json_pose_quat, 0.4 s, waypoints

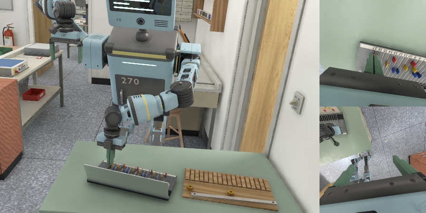R 365 -293 1171, 0 0 -100, 0 -100 0, 110. L 523 -47 781, 6 -2 -100, 15 99 -1, 2. Base. Camera 1640 227 1477, -93 -7 -35, -10 99 8
{"right": {"position": [0.365, -0.293, 1.171], "rotation": [0.000, -1.000, 0.000, -0.001], "gripper": 0.110}, "left": {"position": [0.523, -0.047, 0.781], "rotation": [0.030, 0.077, 0.997, -0.007], "gripper": 0.002}, "base": [0.000, 0.000, 0.000]}

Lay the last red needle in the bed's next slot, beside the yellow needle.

{"left": {"position": [0.520, -0.046, 0.777], "rotation": [0.009, 0.077, 0.997, -0.003], "gripper": 0.000}}
